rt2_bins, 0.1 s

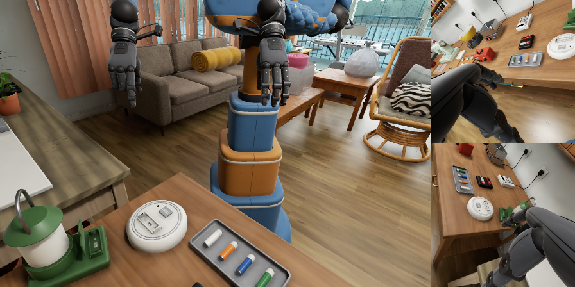R 260 -397 229, 0 0 -100, 100 0 0, 71, tips 17 -13 122, 29 105 124, 6 43 77, -13 40 67. L 296 -40 249, 0 0 -100, -100 0 0, 96, tips 17 13 122, 29 -106 124, 6 -107 125, -18 -107 121. Camera 897 -202 456, -85 5 -52, 5 100 2

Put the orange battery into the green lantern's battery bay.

0 136 134 128 130 127 123 109 128 132 128 127 124 128 128 128 128 128 128 128 128 138 128 128 128 128 0 128 128 128 128 128 128 128 128 128 128 128 128
